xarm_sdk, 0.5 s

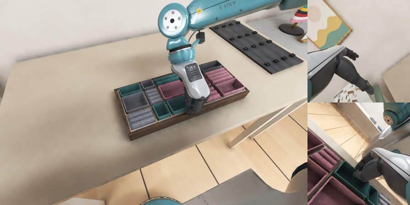R 374 -214 51, -6 1 -100, -100 -3 6, 0, tips 15 39 124, 20 51 124, 4 52 125. L 460 302 376, 57 0 -82, -82 1 -57, 96, tips 15 12 123, 21 -106 124, 4 -106 125. Base. Head -22 54. Camera 197 -27 394, 55 -22 -81, -37 -93 0
right.set_servo_cartesian([374.3, -214.3, 51.3, 176.7, 0.4, -88.4])
right.set_gripper_position(0)
right.move_thumb(14.5, 38.5, 123.7)
right.move_index(19.7, 51.4, 124.3)
right.move_middle(3.7, 51.7, 124.7)
left.set_servo_cartesian([459.7, 301.9, 376.4, -145.0, 0.2, -90.3])
left.set_gripper_position(850)
left.move_thumb(15.2, 12.0, 123.1)
left.move_index(21.2, -105.7, 124.2)
left.move_middle(4.1, -106.2, 125.3)
base.move(0.0, 0.0, 0.0)
head.move(-21.9, 53.9)

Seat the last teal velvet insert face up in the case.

right.set_servo_cartesian([377.2, -215.2, 61.3, 176.8, 0.5, -88.3])
right.set_gripper_position(50)
right.move_thumb(14.4, 34.2, 124.1)
right.move_index(19.6, 55.5, 124.3)
right.move_middle(3.7, 55.6, 124.8)
left.set_servo_cartesian([460.2, 301.6, 376.4, -145.0, 0.2, -90.3])
left.move_thumb(15.1, 12.0, 123.1)
base.move(0.1, -0.2, 0.0)
